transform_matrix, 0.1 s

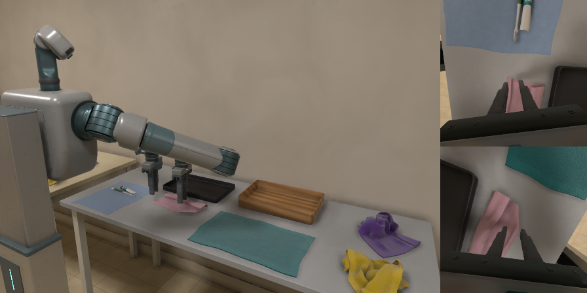R 488 -234 864, -5 0 -100, -98 -20 5, 37. L 500 -53 863, 0 0 -100, 98 20 0, 30. Base. Camera -642 -1046 1532, 85 45 -28, 48 -88 1
right matrix: 0.197 -0.979 -0.051 0.488 -0.980 -0.197 0.001 -0.234 -0.011 0.049 -0.999 0.864; gripper: 0.037
left matrix: -0.199 0.980 0.003 0.500 0.980 0.199 0.002 -0.053 0.001 0.003 -1.000 0.863; gripper: 0.030
base: 0.000 0.000 0.000

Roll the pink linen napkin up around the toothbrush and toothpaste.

right matrix: 0.197 -0.980 -0.020 0.484 -0.980 -0.197 0.005 -0.237 -0.009 0.019 -1.000 0.844; gripper: 0.036
left matrix: -0.199 0.980 0.002 0.496 0.980 0.199 0.003 -0.062 0.002 0.002 -1.000 0.844
